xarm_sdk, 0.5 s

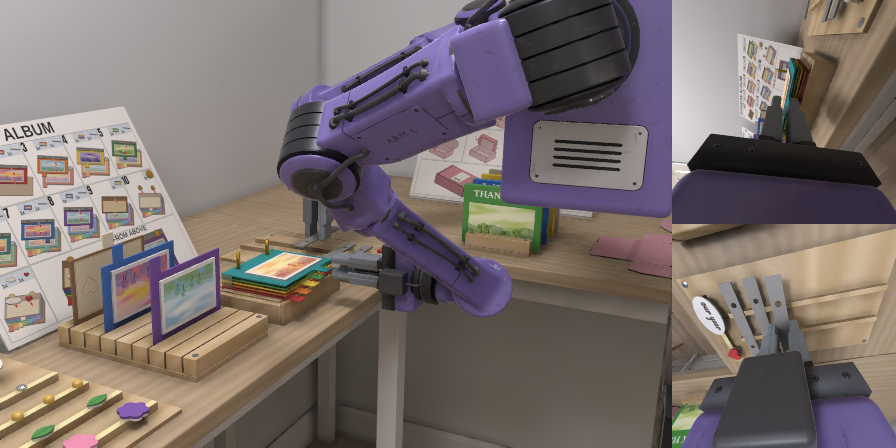R 513 -258 23, 0 0 -100, 100 -10 0, 17. L 392 -67 32, 100 -10 -2, -2 0 -100, 12. Base. Camera -8 974 400, 35 -90 -26, -93 -37 1
right.set_servo_cartesian([512.7, -258.4, 23.5, 179.8, 0.1, 84.4])
right.set_gripper_position(151)
left.set_servo_cartesian([391.5, -67.1, 32.4, -90.9, 0.1, -95.5])
left.set_gripper_position(106)
base.move(0.0, 0.0, 0.0)

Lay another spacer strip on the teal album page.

right.set_servo_cartesian([513.5, -251.7, 74.8, 180.0, 0.1, 84.4])
right.set_gripper_position(0)
left.set_servo_cartesian([402.1, -51.4, 93.1, -112.9, -8.2, -91.5])
left.set_gripper_position(133)
